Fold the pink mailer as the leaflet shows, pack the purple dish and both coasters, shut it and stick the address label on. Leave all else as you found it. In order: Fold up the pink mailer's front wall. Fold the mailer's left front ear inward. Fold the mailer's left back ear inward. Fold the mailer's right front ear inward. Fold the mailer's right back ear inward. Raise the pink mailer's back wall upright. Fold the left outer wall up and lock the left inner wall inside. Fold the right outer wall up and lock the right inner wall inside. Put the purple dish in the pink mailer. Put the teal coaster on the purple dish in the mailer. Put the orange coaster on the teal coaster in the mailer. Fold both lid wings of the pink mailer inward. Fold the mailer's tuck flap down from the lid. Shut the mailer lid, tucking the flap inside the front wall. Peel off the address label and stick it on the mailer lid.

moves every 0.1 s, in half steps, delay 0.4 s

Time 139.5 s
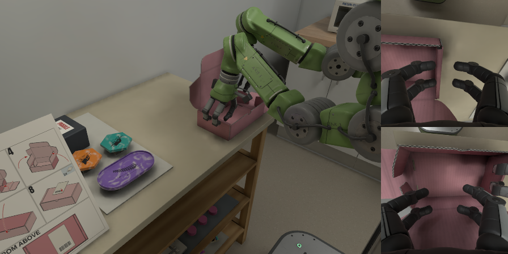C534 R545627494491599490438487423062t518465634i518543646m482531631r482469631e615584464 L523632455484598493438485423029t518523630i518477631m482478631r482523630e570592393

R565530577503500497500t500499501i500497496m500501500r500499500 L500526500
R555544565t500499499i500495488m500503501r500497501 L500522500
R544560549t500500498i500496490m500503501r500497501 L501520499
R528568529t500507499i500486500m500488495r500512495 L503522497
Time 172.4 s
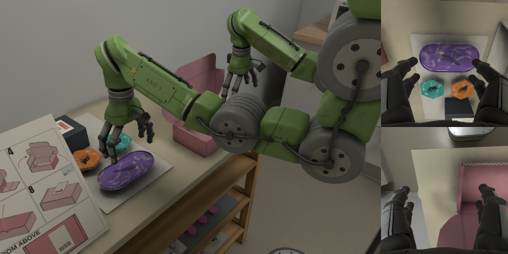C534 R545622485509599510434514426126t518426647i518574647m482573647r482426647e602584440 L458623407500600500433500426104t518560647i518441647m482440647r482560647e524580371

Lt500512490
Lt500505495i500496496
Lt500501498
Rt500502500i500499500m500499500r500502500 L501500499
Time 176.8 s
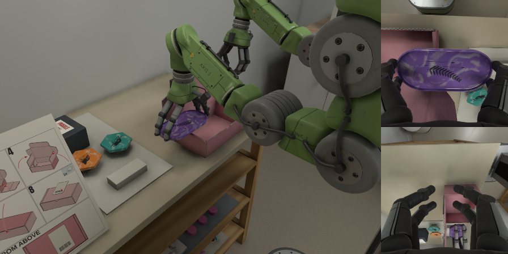C534 R538610507483597483574501433034t518475646i518525646m482525647r482475646e596574462 L497624437500600499433499426126t519590636i518410636m482410636r482591636e542580377

hold
Lt498486507i501522510m501520510r501477511
hold
Li501522509m501520509r501477510
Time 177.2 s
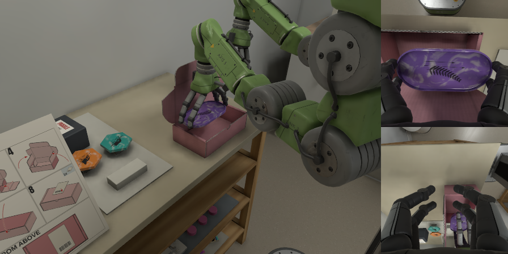C534 R538610507483597483574501433034t518475646i518525646m482525647r482475646e596574462 L513625454500600499433499426126t519590635i518410636m482410636r482591636e545578385

hold
L500500497
hold
hold
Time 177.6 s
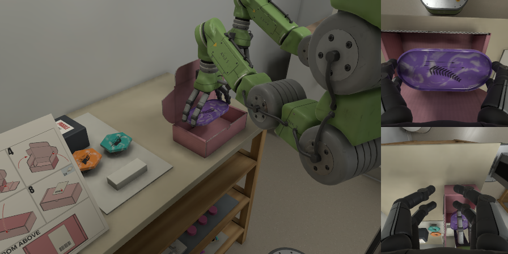C534 R538610507483597483574501433034t518475646i518525646m482525647r482475646e596574462 L514625455500600500433500426126t518590636i518410636m482409636r482590636e546578386

hold
Re500486500 L513526515500502500500e500522514
L522558532i501523510m501521510r501478510e502532524
L518576528
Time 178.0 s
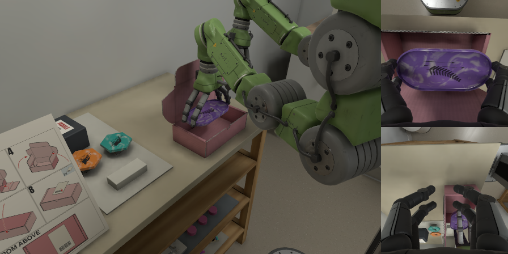C534 R538610507483597483574501433034t518475646i518525646m482525647r482475646e596574462 L514625455500600500433500426126t518590636i518410636m482409636r482590636e546578386

L509578511
L503574500
L500562497t499490505i501517508m501515508r501484508
L500534497t500497502i500505503m500505503r500495503
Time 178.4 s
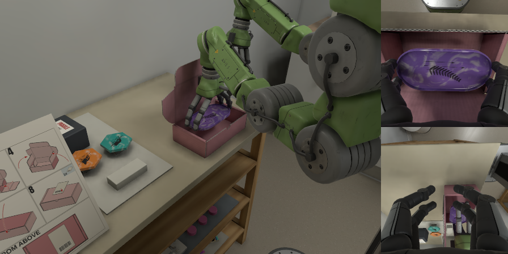C534 R538610507483597483574501433034t518475646i518525646m482525647r482475646e597572461 L517634459501600499432500426126t518590636i518410636m482409636r482590636e546581388

L501510499t500501500i500499500m500499500r500501500
Lt500501499i500499499m500499499r500501499
Lt500501498i500498499m500498498r500501499
Lt500502498i500498499m500498498r500502499
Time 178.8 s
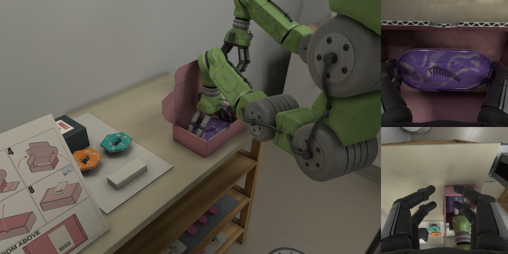C534 R538610507483597483574501433034t518475646i518525646m482525647r482475646e597572461 L517649460501600499432500426126t518590636i518410636m482409636r482591636e546588389

Lt500502498i500497499m500497498r500502499
L500498497r500502499
Li500499499m500498499
Lt500501499r500501499
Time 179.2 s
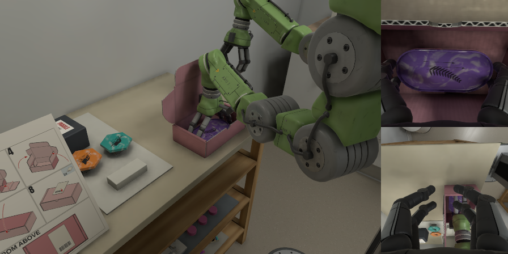C534 R538610507483597483574501433034t518475646i518525646m482525647r482475646e597572461 L518649460500600500432500426126t518593633i518407634m482406634r482594634e546589389

Lt500501500
Li500499499
hold
L500492497
L501454499
L500414497t500497503i500503502m500503502r500497502
L494402489t500492507i500509506m500509506r500491506
L484412477t500488509i500512508m500512508r500488508
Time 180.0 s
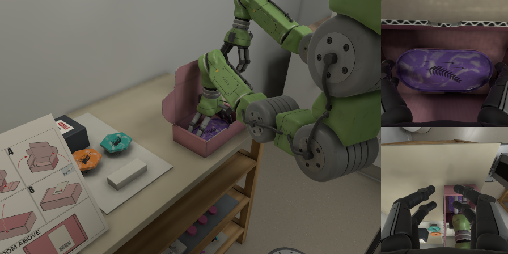C534 R538610507483597483574501433034t518475646i518525646m482525647r482475646e597572461 L517649460500600500432500426126t518595632i518405633m482403632r482596633e546589389

L466430457t500487509i500511507m500511507r500489507
L450450442t500487508i500512508m500510507r500489507
L437472430t500490505i500511506m500512507r500488507
L428486425t500491502i500511504m500512505r500489505
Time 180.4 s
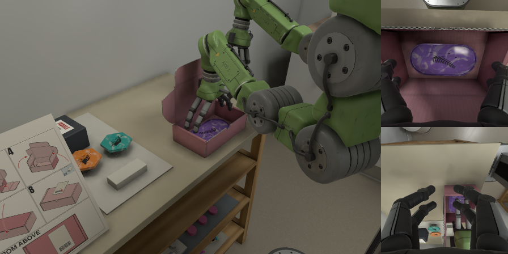C534 R538610507483597483574501433034t518475646i518525646m482525647r482475646e597572461 L516632459500600500432500426126t518590637i518410637m482409636r482591636e546583388

L427494423t500493501i500512502m500513503r500489503
L425498425i500511501m500510501r500490501
L425500425i500506500m500511500r500488500
L425498425t500497500i500505500m500505500r500495500
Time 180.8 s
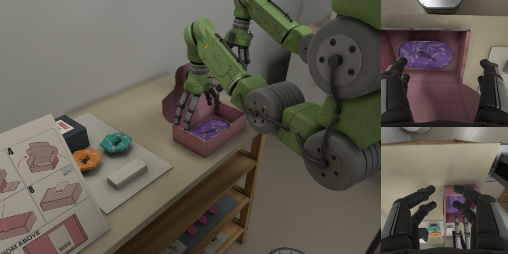C534 R538610507483597482574501433034t518475646i518525646m482525647r482475646e597572461 L505623447500600500432501426126t518574646i518424645m482422645r482577645e544578383

L425498428t500493500i500504500m500504500r500496500
L428500433499502501500t500498501i500504501m500504501r500496501
L436500448499510501500t500494502i500514502m500515502r500486502
L444500469500516503500t500498499i500501500m500501500r500499500
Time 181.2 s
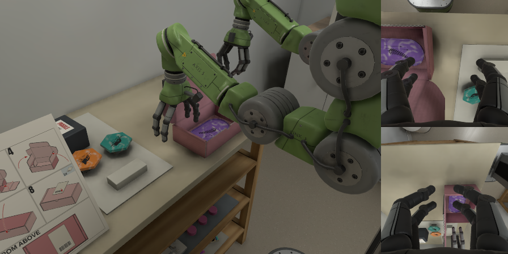C534 R538610507483597483574501433034t518475646i518525646m482525647r482475646e597572461 L488623430501600500432501426116t518568647i518436647m482437646r482562647e540579376

L455500496500524503500m500498499
L464500515499532501500t500494500i500506500m500505500r500495500
L467500524499536501500t500499499i500497499m500496499r500503499
L470500527500536503500
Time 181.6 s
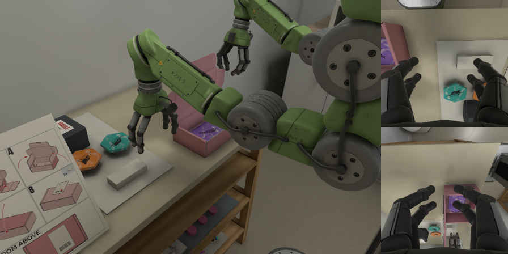C534 R538610507483597483574501433034t518475646i518525646m482525647r482475646e597572461 L473623418501600500429501430101t518562648i518445648m482446648r482554648e533579373

L470500527501536501500t500502499m500494499
L468500525501536501500t500501500
L467500527501536501500
L467500527501536501500
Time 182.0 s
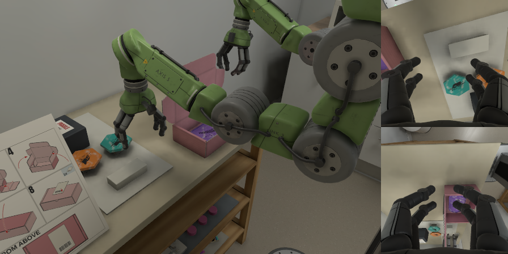C534 R538610507483597483574501433034t518475646i518525646m482525647r482475646e597572461 L464624421501600499414500449098t518558647i518444647m482444647r482556647e526579377

L468500525501536501500
L468500525500536503500
L470500527500536503500
L470498527501536501500
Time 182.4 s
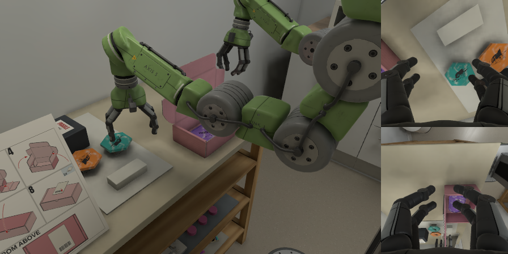C534 R538610507483597483574501433034t518475646i518525646m482525647r482475646e597572461 L457624427501600500403501474104t518560646i518440646m482440646r482560647e519578382

L468500525501536501500
L471500522501532501500
L484498515501520501500
hold
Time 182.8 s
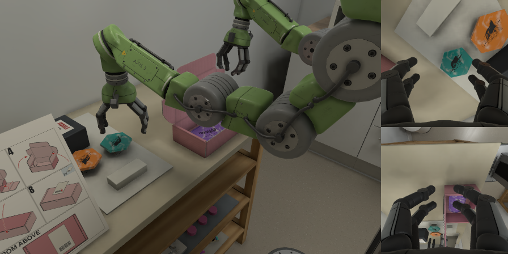C534 R538610507483597483574501433034t518475646i518525646m482525647r482475646e597572461 L450624433501600499400501502104t518560646i518440646m482440646r482560647e512576388

hold
hold
hold
hold
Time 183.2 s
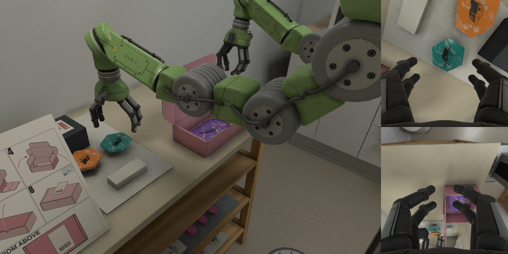C534 R538610507483597483574501433034t518475646i518525646m482525647r482475646e597572461 L444625438501600500402501521104t518560646i518440646m482440646r482560647e506572392

hold
hold
hold
L496534493
L487568488
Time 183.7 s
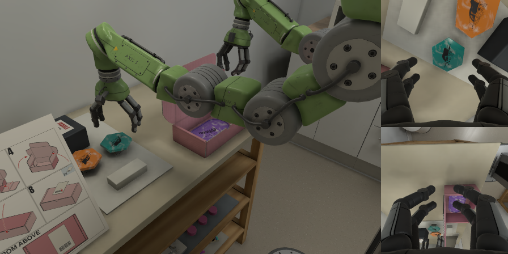C534 R538610507483597483574501433034t518475646i518525646m482525647r482475646e597572461 L444625438500600500402500521104t518560646i518440646m482440646r482560647e506573392

L487574488
L491560492
L500534494
L503510497
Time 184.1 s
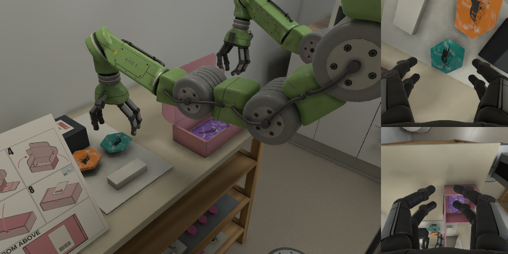C534 R538610507483597483574501433034t518475646i518525646m482525647r482475646e597572461 L444630437500600500402500520104t518560646i518440646m482440646r482560647e506574392

hold
Lt500495500i500503500m500504500r500497500
Lt500490500i500509500m500509500r500491500
Lt500487500i500513500m500513500r500488500
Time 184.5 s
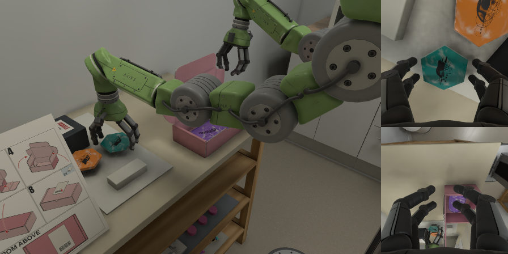C534 R538610507483597483574501433034t518475646i518525646m482525647r482475646e597572461 L442640436500600500402500520104t518560646i518440646m482440646r482560647e505578391

Li500512500m500512500r500488500
Li500506500m500506500r500495500
Lt500504501i500506501m500506501r500495501
Lt500497501i500516500m500516500r500484500
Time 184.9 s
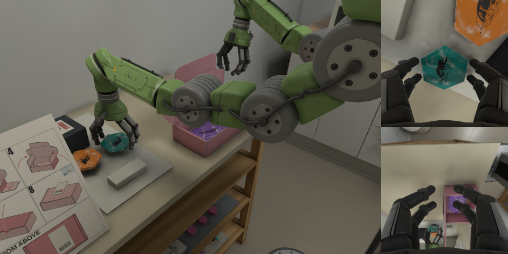C534 R538610507483597483574501433034t518475646i518525646m482525647r482475646e597572461 L442640436500600500402500520091t518553646i518446646m482446646r482554647e505578391

Lt500488500i500526498m500526498r500474498
Lt500484499i500525497m500526497r500470496
hold
hold
hold
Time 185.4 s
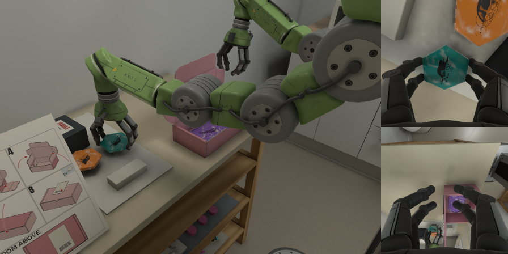C534 R538610507483597483574501433034t518475646i518525646m482525647r482475646e597572461 L442640436500600500402500520082t518551647i518453647m482453647r482550647e505578391

L510472495
L520448494
L535436492500498500500
L552440488500494500500
L556454484500484500500
L552470483499476499500
